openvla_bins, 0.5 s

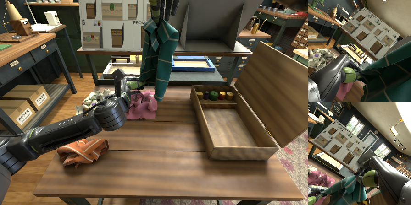R 6 -222 372, 0 41 91, 0 -91 41, 0, tips 16 44 124, 22 55 125, 3 51 124, -13 49 122, -28 50 109. L -42 -79 543, 70 -24 67, 68 50 -53, 0, tips 13 -46 124, 22 -55 127, 2 -48 125, -13 -47 122, -28 -49 109. Base. Head 0 40. Camera 537, 1 -76 -65

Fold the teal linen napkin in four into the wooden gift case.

139 132 125 126 119 121 0 128 128 128 128 128 128 128 128 128 128 128 128 128 128 128 106 118 105 118 126 185 0 128 128 128 128 128 128 128 128 128 128 128 128 128 128 128 128 128 128 128 128
